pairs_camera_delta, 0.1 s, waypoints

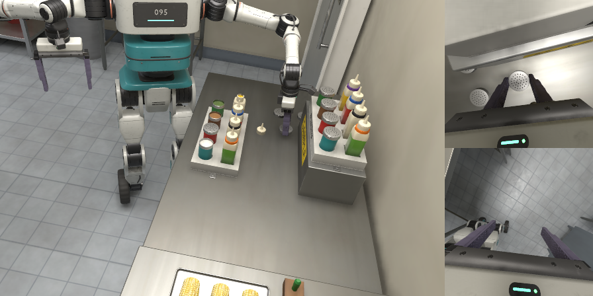R -526 -213 1254, -11 74 66, -96 9 -26, 128. L 266 -83 1527, 3 77 64, -24 62 -75, 56. Base. Camera 1780, 11 -75 -66

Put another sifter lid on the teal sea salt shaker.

R: position x=+0 y=+0 z=+0 | L: position x=-1 y=-32 z=-34 rotation rx=-0.1 ry=+0.4 rz=+0.6 grip=-10 | base forward=+0 left=+0 turn_left=+0.0
